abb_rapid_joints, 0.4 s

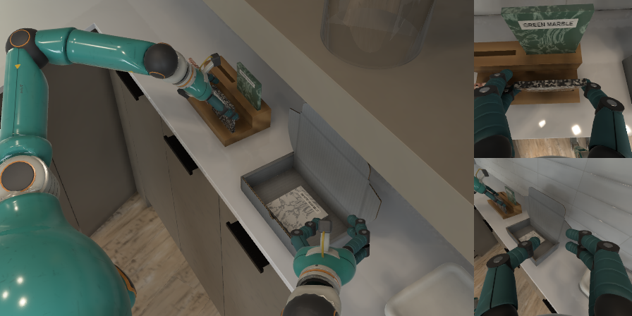R joints 130 113 -73 131 105 -36 96, 488 -195 260, 71 60 -38, 69 -70 19, 40, tips 0 -29 145, 12 28 147, -12 28 147. L joints 123 98 -84 118 -101 64 -42, 578 317 94, 62 -2 -78, -8 -100 -5, 100, tips 0 52 149, 12 -70 147, -12 -58 147. Torso joints 385. Base. Camera 91 -538 1002, 35 56 -75, 85 -53 0
T_ROB_R: MoveAbsJ [129.9,112.9,-72.8,131.4,104.8,-36.5,96.3], vmax, fine, tool0;
T_ROB_R: g_MoveTo 39.8;
T_ROB_R: Set_thumb [0.0,-29.2,145.4];
T_ROB_R: Set_index [11.5,27.7,146.5];
T_ROB_R: Set_middle [-11.5,27.7,146.5];
T_ROB_L: MoveAbsJ [122.9,97.6,-84.3,117.8,-101.3,64.0,-42.1], vmax, fine, tool0;
T_ROB_L: g_MoveTo 99.7;
T_ROB_L: Set_thumb [0.0,52.4,149.2];
T_ROB_L: Set_index [11.5,-70.5,147.1];
T_ROB_L: Set_middle [-11.5,-58.3,147.3];
Set_torso [384.7];
Set_base [0.0,0.0,0.0];

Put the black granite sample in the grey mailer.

T_ROB_R: MoveAbsJ [129.7,113.0,-73.0,131.5,104.8,-36.3,96.3], vmax, fine, tool0;
T_ROB_R: g_MoveTo 40.2;
T_ROB_R: Set_thumb [0.0,-28.7,145.6];
T_ROB_R: Set_index [11.5,27.8,146.6];
T_ROB_R: Set_middle [-11.5,27.8,146.6];
T_ROB_L: MoveAbsJ [127.4,97.0,-84.0,116.5,-98.3,68.3,-43.3], vmax, fine, tool0;
T_ROB_L: g_MoveTo 84.2;
T_ROB_L: Set_thumb [0.0,30.4,149.3];
T_ROB_L: Set_index [11.5,-70.3,147.2];
T_ROB_L: Set_middle [-11.5,-38.3,148.2];
Set_torso [385.5];
